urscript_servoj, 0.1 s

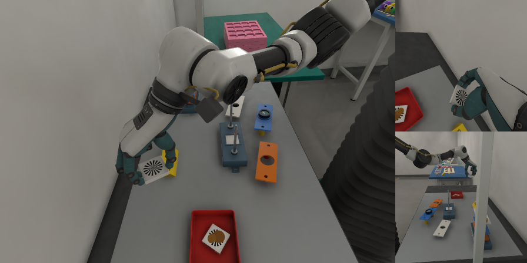R joints 36 37 60 17 -66 20, 551 -598 215, 0 0 -100, 81 -59 0, 46, tips 14 16 124, 24 77 125, 7 77 125, -10 42 57, -22 41 52. Torso joints 425. Base. Camera 722 -385 538, -63 -39 -67, -46 88 -7
servoj([0.6353, 0.6431, 1.0551, 0.3011, -1.1527, 0.3511])
rq_move(132)
set_thumb([0.014, 0.016, 0.124])
set_index([0.024, 0.077, 0.125])
set_middle([0.007, 0.077, 0.125])
set_ring([-0.010, 0.042, 0.057])
set_little([-0.022, 0.041, 0.052])
set_torso([0.425])
set_base([0.000, 0.000, 0.0000])

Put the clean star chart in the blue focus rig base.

servoj([0.6187, 0.6491, 1.0860, 0.3051, -1.1647, 0.3632])
rq_move(171)
set_thumb([0.014, 0.023, 0.124])
set_index([0.023, 0.073, 0.124])
set_middle([0.006, 0.074, 0.124])
set_ring([-0.010, 0.042, 0.058])
set_base([-0.008, 0.015, -0.0650])
